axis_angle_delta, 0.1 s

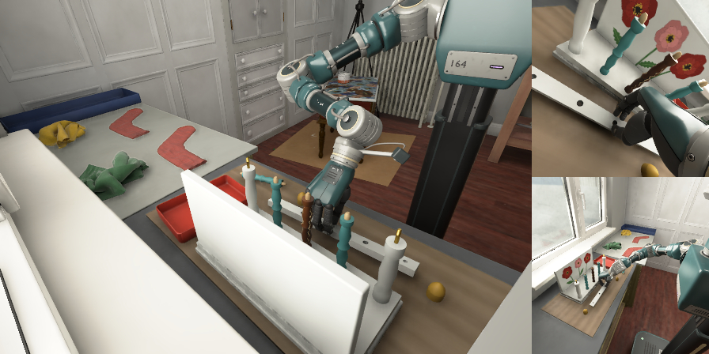R 527 -97 43, -1 0 -100, 100 -3 -1, 15, tips 15 30 124, 23 60 125, 6 60 125, -10 43 56, -22 42 51. Base. Camera 952 134 484, -59 -59 -55, -68 73 -5

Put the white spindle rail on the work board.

position: 0.0 0.0 -0.6; rotation: 0.41 -0.91 -0.11 0.1; gripper: 0.0; thumb: 0.3 2.1 -0.8; index: -0.1 -0.9 -0.3; middle: 0.0 -0.9 -0.4; ring: 0.0 0.0 0.0; little: 0.0 0.0 0.0
base: 0.0 0.0 0.0
